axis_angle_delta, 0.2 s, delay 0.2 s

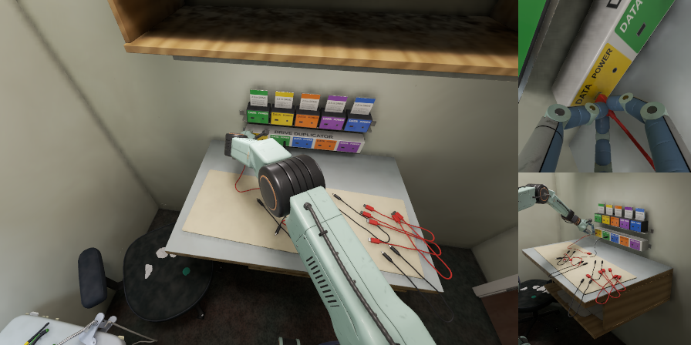R 752 355 914, 78 -7 -62, -62 -3 -78, 4, tips 0 -4 141, 12 4 145, -13 4 144. Base. Head 8 50. Camera 44 221 1555, 64 9 -76, 14 -99 0

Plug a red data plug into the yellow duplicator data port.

position: 0.7 -0.2 -0.1; rotation: 0.89 -0.45 0.01 5.5; gripper: 0.9; thumb: 0.0 0.1 0.0; index: -3.0 -0.8 -2.1; middle: 3.0 -0.7 -1.9
base: 0.0 0.0 0.0
